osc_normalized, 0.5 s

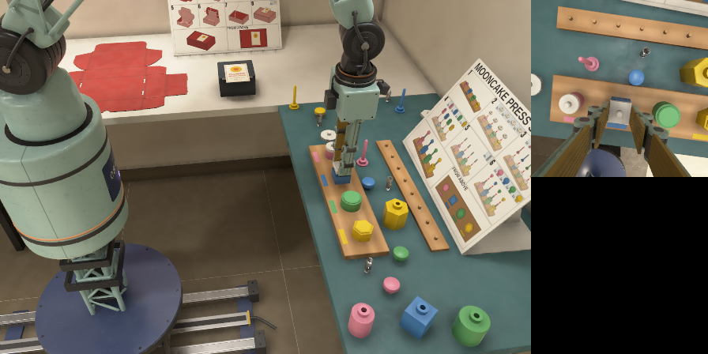R 731 -99 881, 0 0 -100, 0 -100 0, 39. Base. Camera 417 -946 1627, 10 73 -67, 99 -14 0

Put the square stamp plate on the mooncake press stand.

[-0.001, -0.001, -0.069, 0.000, 0.000, 0.000, 0.66, 0.000, 0.000, 0.000]
